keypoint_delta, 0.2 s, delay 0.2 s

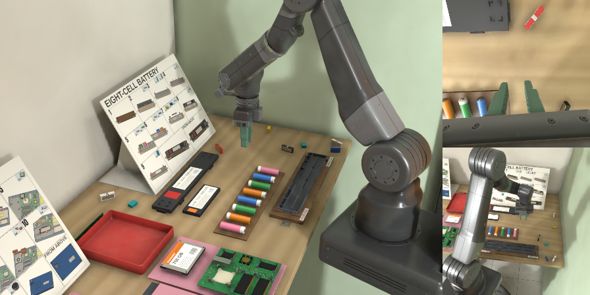R 71 765 1418, 0 100 0, 33 0 94, 26. Base. Camera 842, 0 49 87, 100 1 0

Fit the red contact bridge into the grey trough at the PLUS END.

R444507549478499516519499485
